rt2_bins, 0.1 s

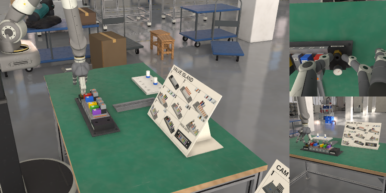R 359 -128 78, -1 0 -100, 19 98 0, 24, tips 0 -25 176, 30 115 165, 0 22 177, -30 116 164. Base. Camera -108 -1741 809, 43 80 -42, 88 -47 0

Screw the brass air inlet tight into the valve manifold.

0 128 128 128 128 128 135 229 128 128 128 128 128 128 128 128 128 128 128 128 128 128 128
